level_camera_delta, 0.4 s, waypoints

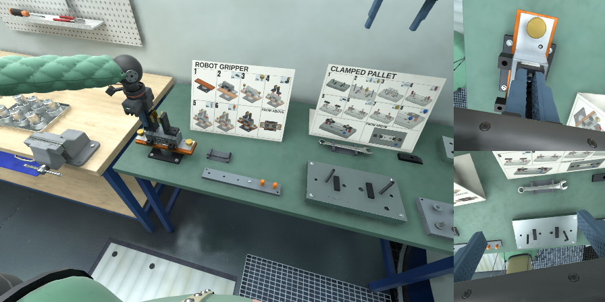R 463 227 658, 0 100 0, 99 0 -15, 110. L -302 542 600, 0 100 -1, 30 1 95, 9. Base. Head 8 49. Camera 1557, 0 76 64, 100 0 0

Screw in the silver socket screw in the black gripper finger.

R500501500 L500500500500600500491 B500500500 E500500
